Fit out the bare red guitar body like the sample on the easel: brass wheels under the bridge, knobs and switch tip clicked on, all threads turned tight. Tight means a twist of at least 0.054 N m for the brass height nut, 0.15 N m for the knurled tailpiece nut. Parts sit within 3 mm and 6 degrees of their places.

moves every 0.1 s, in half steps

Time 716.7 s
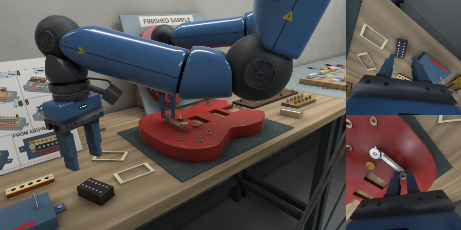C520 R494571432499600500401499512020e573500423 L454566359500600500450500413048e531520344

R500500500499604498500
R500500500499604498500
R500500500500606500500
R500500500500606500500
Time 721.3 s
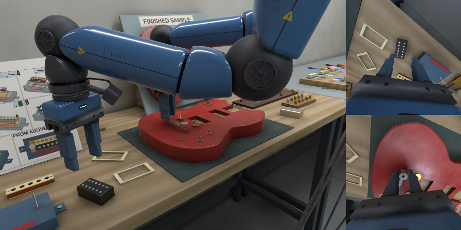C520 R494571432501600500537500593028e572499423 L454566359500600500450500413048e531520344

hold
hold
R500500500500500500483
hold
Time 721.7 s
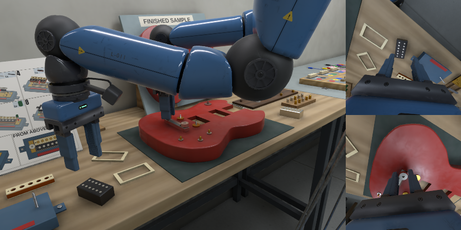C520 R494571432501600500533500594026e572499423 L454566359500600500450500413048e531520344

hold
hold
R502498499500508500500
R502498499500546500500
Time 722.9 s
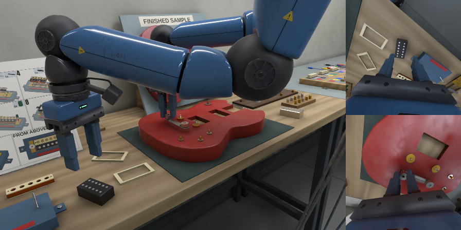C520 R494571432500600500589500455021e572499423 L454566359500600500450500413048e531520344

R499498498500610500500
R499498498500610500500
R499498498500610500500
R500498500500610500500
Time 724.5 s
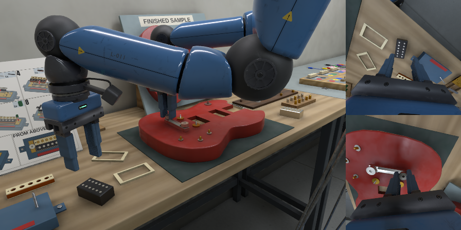C520 R494572432500600500423500563021e572499423 L454566359500600500450500413048e531520344

R501500502502610499500
R500498500500610500500
R500498500500602500500
R500498500500564500500
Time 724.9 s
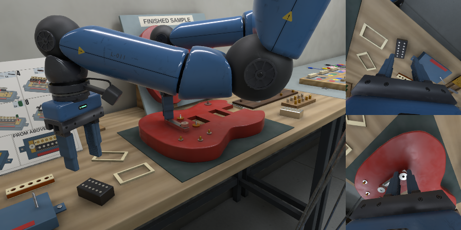C520 R494572432500600500488500599021e572499423 L454566359500600500450500413048e531520344

hold
R500498500500504500500
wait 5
R501498502
hold
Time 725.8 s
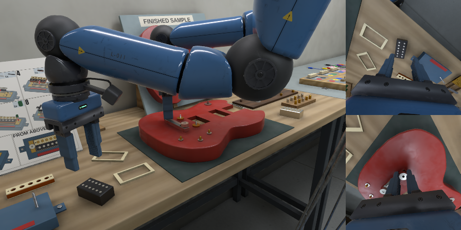C520 R494572432500600500492500600021e572499423 L454566359500600500450500413048e531520343

hold
R501498502500500500510
R500498500500500500507
hold
hold
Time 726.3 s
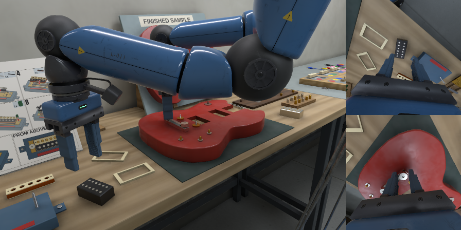C520 R494571432500600500493500600031e572499423 L454566359500600500450500413048e531520344

R503500501500474500500
R500500500500430500500
R500500500500400500500
R500498500500392500500
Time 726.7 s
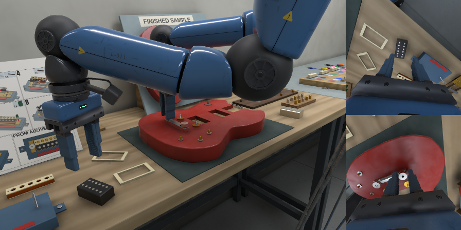C520 R494571432500600500450500587028e572499423 L454566359500600500450500413048e531520344

R502500499500390500500
R502500499500390500500
R500500500500390500500
R500498500500390500500
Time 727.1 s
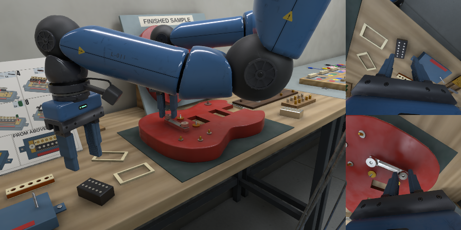C520 R494572432500600500402500521028e572499423 L454566359500600500450500413048e531520344

R500498500500390500500
R500500500500390500500
R500500500500390500500
R500500500500390500500
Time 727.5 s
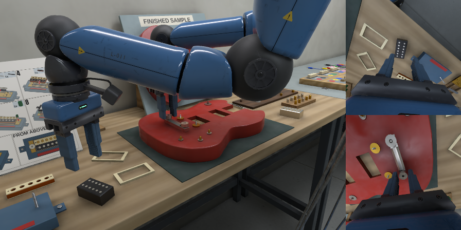C520 R494571432500600500413500450028e572499423 L454566359500600500450500413048e531520344

R502500499499390498500
R502498499499390498500
R500498500500390500500
R500500500500390500500
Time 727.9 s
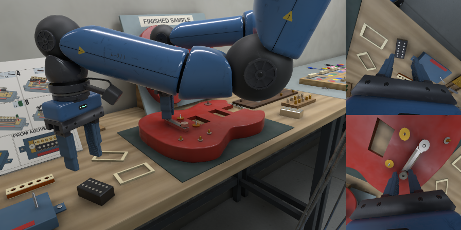C520 R494571432500600500489500401028e572499423 L454566359500600500450500413048e531520344

R500500500500390500500
R500498500498390501500
R500500500498390501500
R503500501500390500500
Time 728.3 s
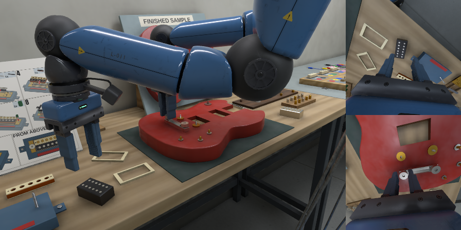C520 R494572432500600499567500425028e572499423 L454566359500600500450500413048e531520344

R500498500500390500500
R500500500500390500500
R500500500500390500500
R502500499500390500500
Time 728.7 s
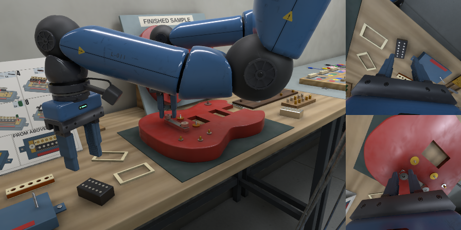C520 R494572432500600500599499489028e572498423 L454566359500600500450500413048e531520344

R500498500500388500500
R500500500500388500500
R500500500498390501500
R502500499498390501500
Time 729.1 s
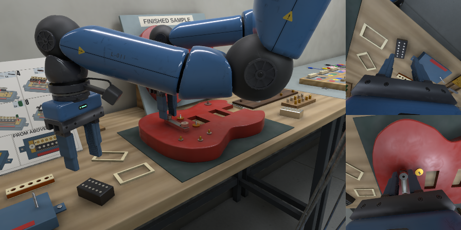C520 R494572432501600500574499567028e571498423 L454566359500600500450500413048e531520344

R503498501500416500500
R500498500500460500500
hold
hold
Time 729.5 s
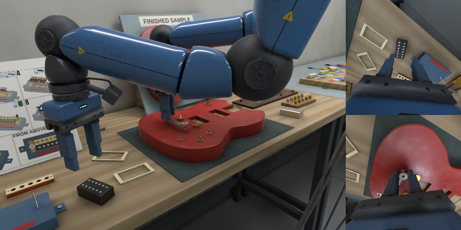C520 R494571432501600500534500594028e572498423 L454566359500600500450500413048e531520344

R500500500500500500484
hold
hold
hold
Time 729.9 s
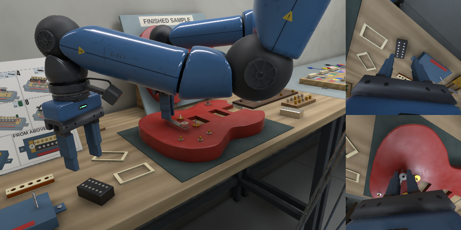C520 R494571432501600500534500594021e572498423 L454566359500600500450500413048e531520344

hold
hold
R503500501500526500500
R503500501500570500500
R502500499500600500500
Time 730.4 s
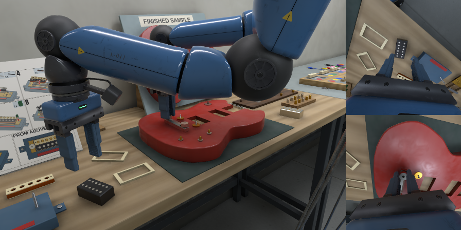C520 R494572432500600500564500577021e572499423 L454566359500600500450500413048e531520344

R502500499500608500500
R502500499502610499500
R500500500502610499500
R500500500500610500500
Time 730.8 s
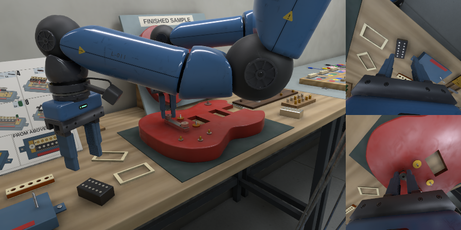C520 R494572432500600500600500505021e572499423 L454566359500600500450500413048e531520344

R499500498500610500500
R499500498500610500500
R499500498500610500500
R499500498500610500500
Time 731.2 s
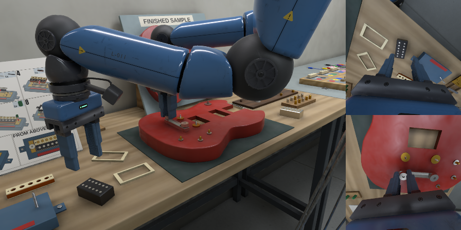C520 R494572432500600500571500429021e572499423 L454566359500600500450500413048e531520344

R497500499500610500500
R497500499500612500500
R497500499500612500500
R497500499500610500500
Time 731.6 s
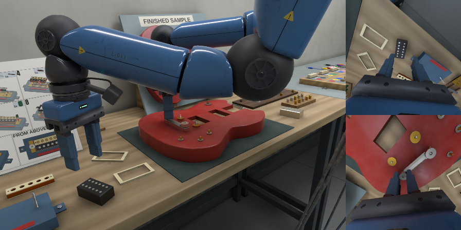C520 R494572432500600500494500400021e572499423 L454566359500600500450500413048e532520344

R496500501500610500500
R497500502501610502500
R497500502501610502500
R497500502500610500500
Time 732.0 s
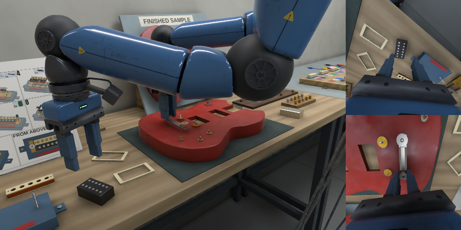C520 R494572432500600500429500429021e572499423 L454566359500600500450500413048e531520343

R497500502502612499500
R497500502502610499500
R498500504503610501500
R499500503501610502500
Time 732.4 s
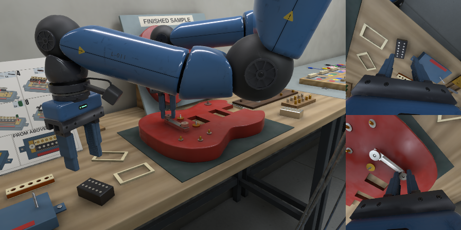C520 R494572432500600500401500516021e572499423 L454566359500600500450500413048e531520343

R499500503500610500500
R499500503500612500500
R499500503502612499500
R499500503502610499500
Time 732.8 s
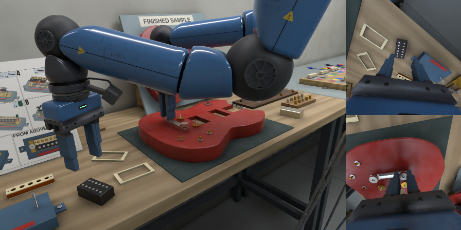C520 R494572432500600500446500584021e572499423 L454566359500600500450500413048e531520344

R501500502500610500500
R501500502501584502500
R501498502502540499500
hold
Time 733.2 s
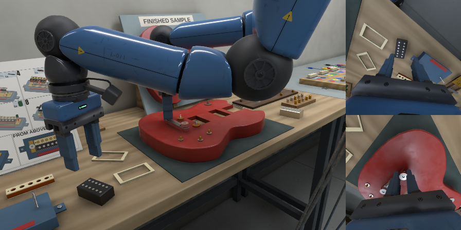C520 R494572432501600500492500600021e572499423 L454566359500600500450500413048e531520344

hold
R501498502501500502510
R501498502501500502507
hold
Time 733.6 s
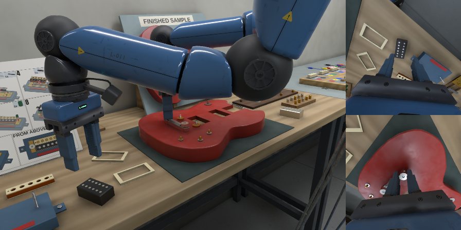C520 R494572432500600500493500600023e572499423 L454566359500600500450500413048e531520344

hold
R500500500500492500500
R500500500500454500500
R500500500500412500500
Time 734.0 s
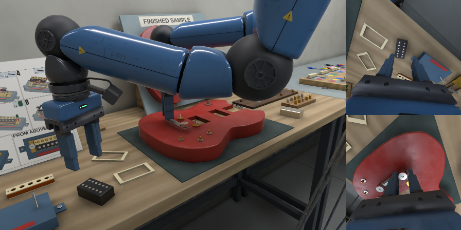C520 R494572432500600500469500595028e572499423 L454566359500600500450500413048e531520344

R502500499500392500500
R502500499500390500500
R500498500500390500500
R500498500500390500500
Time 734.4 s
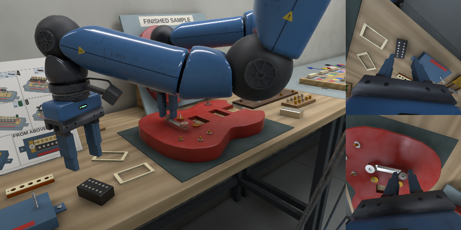C520 R494572432500600500409500541028e572499423 L454566359500600500450500413048e531520344

R500500500500390500500
R500500500500390500500
R500500500500390500500
R502500499500390500500
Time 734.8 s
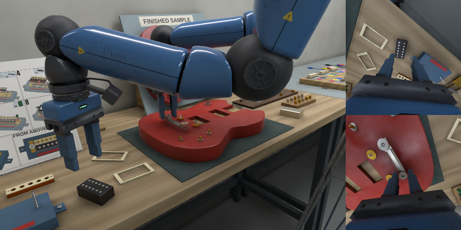C520 R494572432500600500409500459028e572499423 L454566359500600500450500413048e531520344

R502500499500390500500
R500498500500390500500
R500498500500390500500
R500500500500390500500
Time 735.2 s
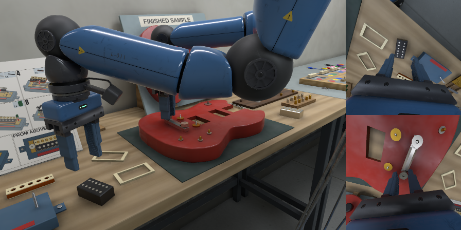C520 R494572432499600500469500405028e572499423 L454566359500600500450500413048e531520344

R500500500500390500500
R500498500500390500500
R500498500500390500500
R500500500500390500500
